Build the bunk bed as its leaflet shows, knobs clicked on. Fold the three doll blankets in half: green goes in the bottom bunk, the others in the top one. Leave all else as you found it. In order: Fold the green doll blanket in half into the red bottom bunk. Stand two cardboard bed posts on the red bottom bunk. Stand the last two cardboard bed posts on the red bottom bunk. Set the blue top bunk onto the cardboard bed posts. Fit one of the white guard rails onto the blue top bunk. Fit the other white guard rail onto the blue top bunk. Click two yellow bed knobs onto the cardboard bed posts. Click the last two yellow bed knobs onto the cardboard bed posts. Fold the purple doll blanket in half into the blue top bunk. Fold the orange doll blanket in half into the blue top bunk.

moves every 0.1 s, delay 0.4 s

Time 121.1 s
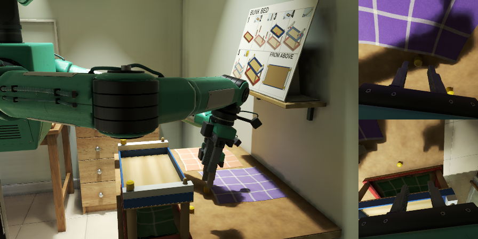C515 R515582435475597494523500403040e474522363 L520620482486599496524499403036e455553542

L499503501
hold
hold
hold
L498499501499500500464
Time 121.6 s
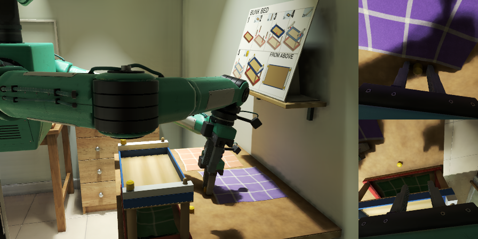C515 R515582435475597494523500403040e474522363 L520626482486599496524499403036e454555540

hold
hold
L499498500
hold
hold
hold
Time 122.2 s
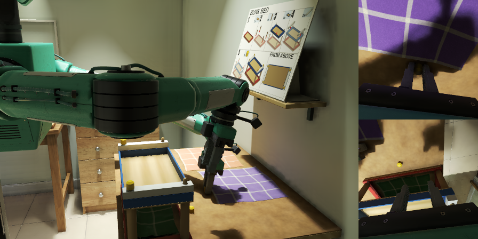C515 R515582435475597494523500403040e474522363 L520626482486599495524499403018e454555541

hold
L499492501
L498483502
L498473503501501500500
R498499502 L498466504
L497461505
R499499503 L497457507e504478510
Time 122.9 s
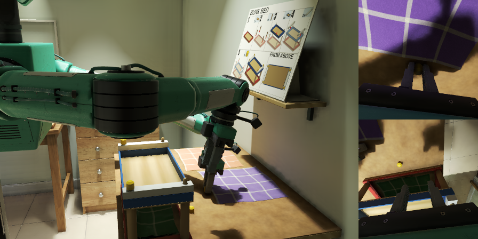C515 R515582435475597494523500403040e474522363 L520623482486599495524499403018e455553542

R498500505 L496455508e503477511
R497502506 L494454509e502478512
R496506508 L490455511e501480515
R495509511 L487456512e499480518
R494511513 L484460511
